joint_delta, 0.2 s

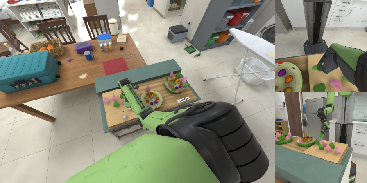R joints 21 -3 67 -111 -129, 429 -169 150, 5 -42 -91, -71 63 -33, 0, tips 15 37 124, 16 53 126, 7 45 62, -10 42 56. Torso joints 936. Base. Head -28 58. Camera 112 -31 897, 47 -25 -85, -47 -88 0

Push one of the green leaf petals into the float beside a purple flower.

R499500501500500501t501512496i502489496m500500500r500500500 B500500454
